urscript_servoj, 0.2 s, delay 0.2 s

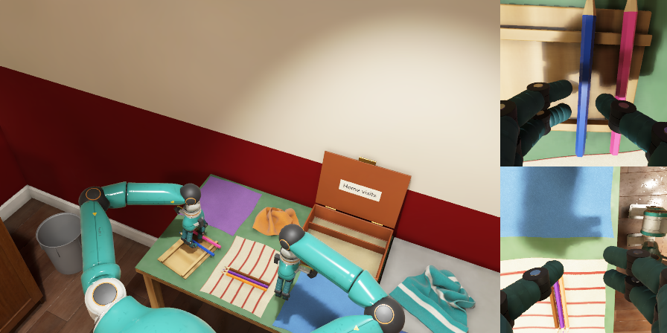R joints 141 82 -81 124 117 -93 -106, 410 -181 159, 0 0 -100, -100 0 0, 34, tips 0 -26 145, 12 25 147, -12 25 147. L joints 129 76 -92 106 -77 81 44, 523 214 48, 1 -1 -100, 98 -21 1, 20, tips 0 19 146, 12 -18 147, -12 -18 147. Torso joints 296. Base. Camera -341 -406 1336, 68 32 -66, 43 -90 0
servoj([2.4654, 1.4234, -1.4135, 2.1655, 2.0349, -1.6182, -1.8528]) # right
rq_move(186) # right
set_thumb([0.000, -0.026, 0.145]) # right
set_index([0.012, 0.025, 0.147]) # right
set_middle([-0.012, 0.025, 0.147]) # right
servoj([2.2569, 1.3229, -1.6023, 1.8526, -1.3478, 1.4071, 0.7715]) # left
rq_move(215) # left
set_thumb([0.000, 0.019, 0.146]) # left
set_index([0.012, -0.018, 0.147]) # left
set_middle([-0.012, -0.018, 0.147]) # left
set_torso([0.296])
set_base([0.000, 0.000, 0.0000])

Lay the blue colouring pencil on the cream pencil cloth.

rq_move(185) # right
set_thumb([0.000, -0.026, 0.146]) # right
servoj([2.2234, 1.3158, -1.6116, 1.8592, -1.3786, 1.3750, 0.7803]) # left
